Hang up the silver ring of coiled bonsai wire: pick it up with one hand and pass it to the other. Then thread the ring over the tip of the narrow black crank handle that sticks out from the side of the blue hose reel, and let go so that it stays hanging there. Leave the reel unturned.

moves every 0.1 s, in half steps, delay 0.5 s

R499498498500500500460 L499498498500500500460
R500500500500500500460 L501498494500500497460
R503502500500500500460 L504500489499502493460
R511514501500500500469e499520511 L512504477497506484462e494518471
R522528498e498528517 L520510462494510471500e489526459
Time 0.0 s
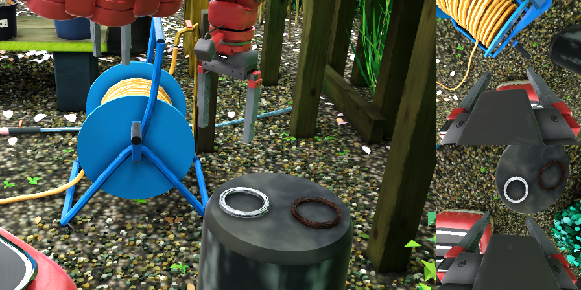C527 R515594447500600500581500442080e491522405 L452592535500600500581500442080e423518495

R533546499 L529512447492514462500e481534446
R540558498 L532514442491514455500e472538445
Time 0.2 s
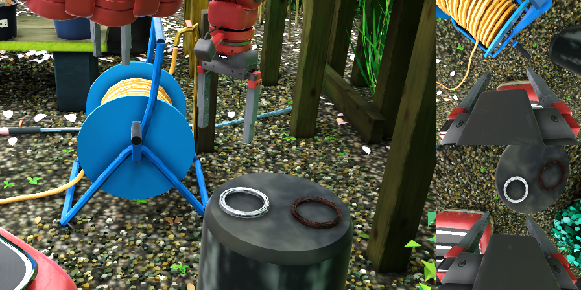C527 R515594447500600500581500442069e491522405 L452592535500600500581500442076e423518495

R546564498 L533514436493516454500
R549566496 L533514436493516451500
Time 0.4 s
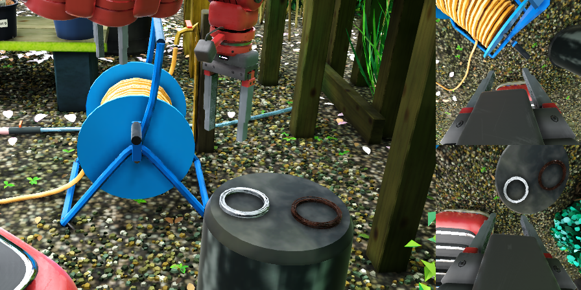C527 R516594448500600500581500442040e491523405 L453592534503600500581497441048e423519493

R549566496 L534512435493516451500
R549568496 L534512435490516451500e461540462
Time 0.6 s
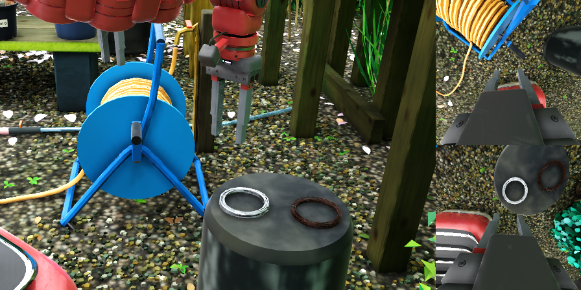C527 R518596447500600500581500442038e491524406 L454593532510600498579491439038e423520491

R544564497 L534510435490516451500e460544468
R544560497 L533510433490516451500
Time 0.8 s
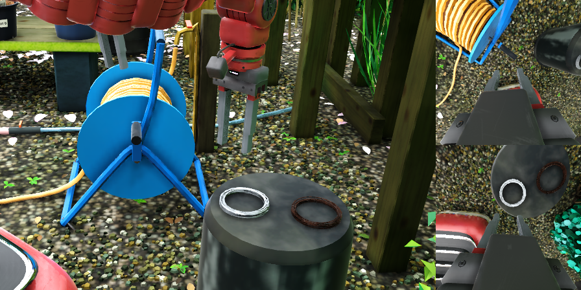C527 R521601448499600500581501442038e491527408 L457594527521598495575481437038e421523487

R537550498 L533510433490516451500
R529540497 L533508433490516451500
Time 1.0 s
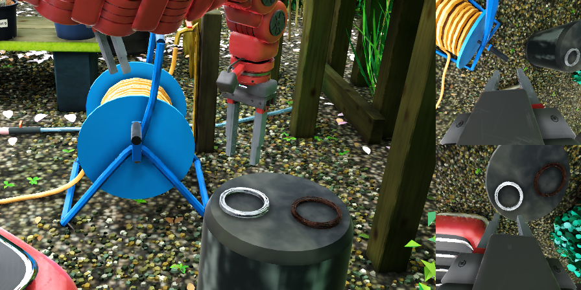C527 R525607448499600500581501442038e492529411 L460595522534594492569470434038e419526482

R519524497 L532508432490516451500
R509514498 L532504432492516450500
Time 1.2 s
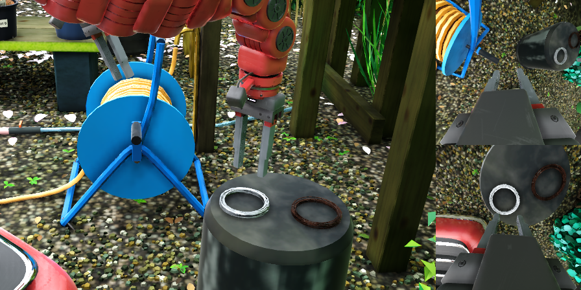C527 R529614447499600500581501442038e493532416 L463597515548587488559458431038e414530478

L530504433492516450500
R501500502 L528504437491516452500
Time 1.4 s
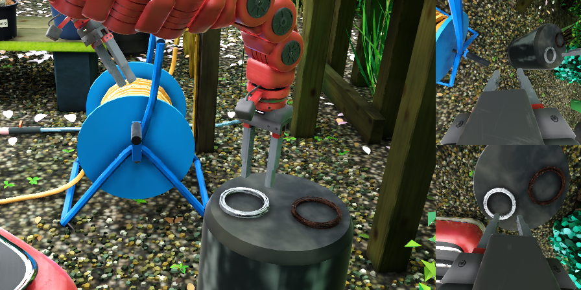C527 R532617447499600500581501442038e494533418 L465598512556582485552451430038e413532476

L525502445492514460500
L517502457493510470500
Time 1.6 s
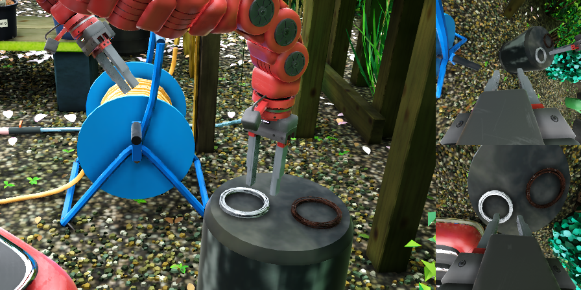C527 R535621447499600500581501442038e495534424 L469599505567571479540442429038e409537474

L508498472496506480500
hold
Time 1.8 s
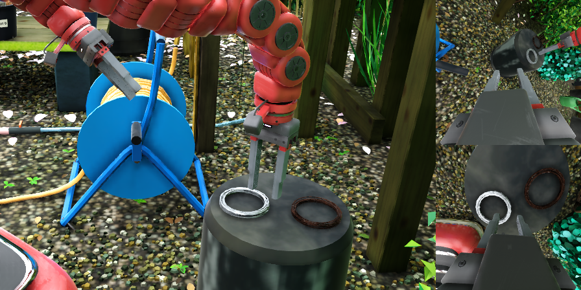C527 R535622447499600500581501442038e495534424 L471600501573564476531437429038e408538473

hold
hold
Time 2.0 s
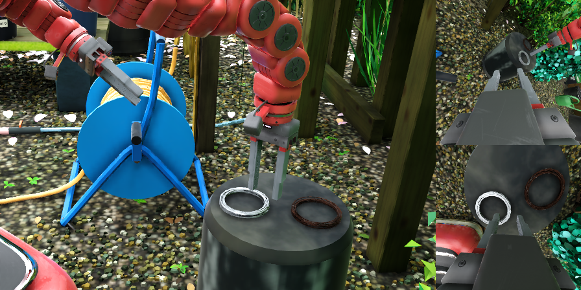C527 R535622447500600500581500442038e495534424 L473600496580553471520432429038e406542473

hold
hold
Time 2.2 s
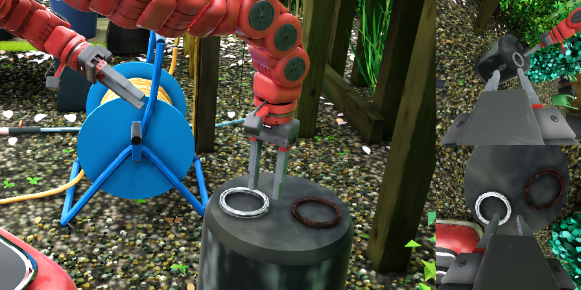C527 R535622447500600500581500442038e495534425 L475600493583546468512430430038e404545473

hold
R499496498
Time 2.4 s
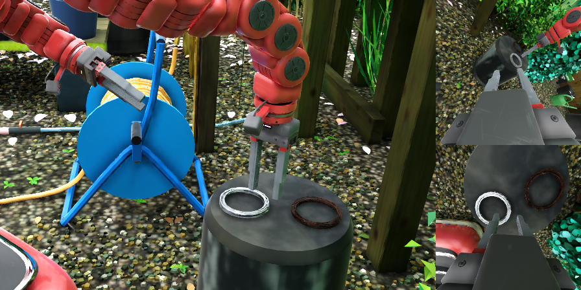C527 R535622447500600500581500442038e495534424 L475600492584543468509429430038e403547473

R497494500
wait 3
R500498500
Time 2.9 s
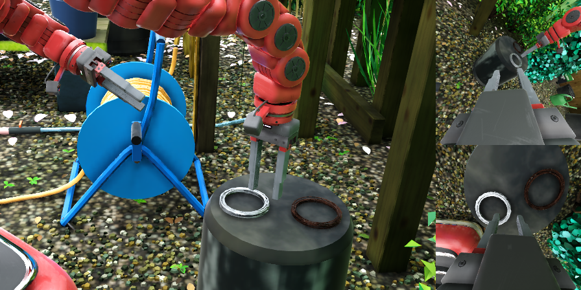C527 R535622447500600500581500442038e495534424 L475600492584543467509429430038e403547473

R500502500
R500508500
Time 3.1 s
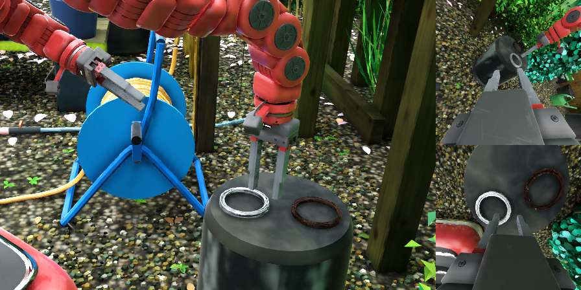C527 R535622447500600500581500442038e495534424 L475600492584543467509429430038e403547473

R500522500
R502534499
R499542498
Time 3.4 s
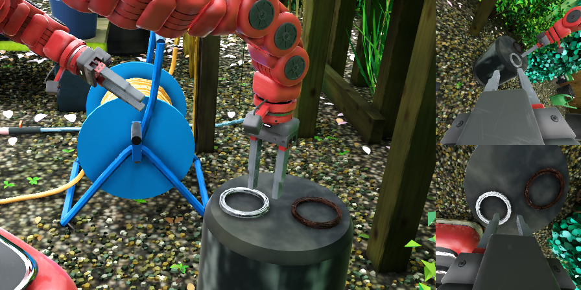C527 R535621447500600500581500442038e495534424 L475600492584543467509429430038e403547473

R500540500
R500534497
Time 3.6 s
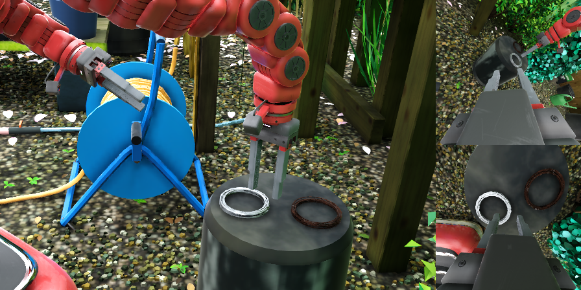C527 R535622447500600500581500442038e495534424 L475600492584543467509429430038e403547473

R500526500502500499462
R500516500
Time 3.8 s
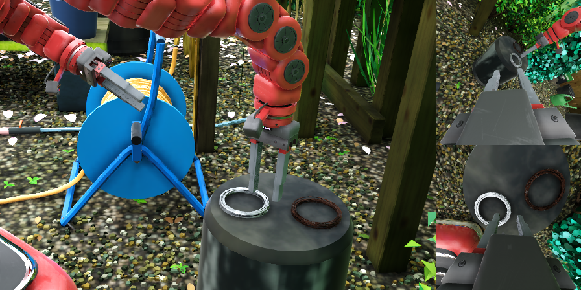C527 R535624447500600500581500442038e495535425 L475600492584543467509429430038e403547473

R499508498
R497502500499498498500
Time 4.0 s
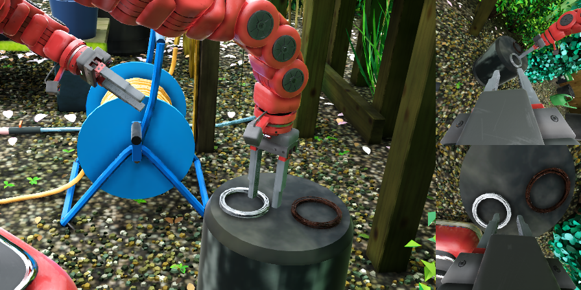C527 R535627447500600500581500442038e495535428 L475600492584543467509429430038e403547473

hold
hold
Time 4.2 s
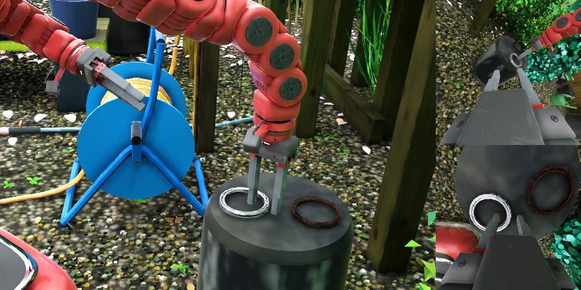C527 R535631447500600500581501442036e496536432 L475600492584543467509429430038e403547473

hold
L499498498
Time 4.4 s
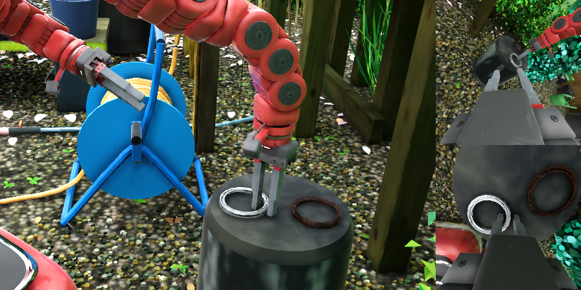C527 R536632447500600501581501442012e496536433 L475600492584543467509429430038e403547473

hold
hold
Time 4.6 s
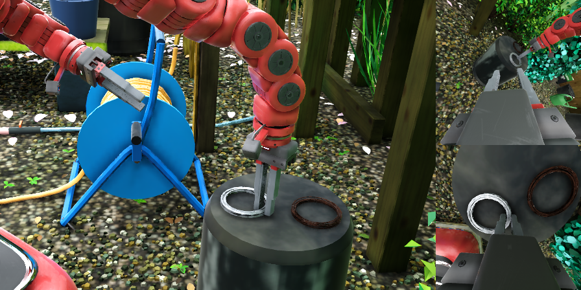C527 R536632447500600501581500442011e496536433 L475600492584543467509429430038e403547473

R499496498
R499490498
R499476498
R497460503503502500500
R486444514508502501500
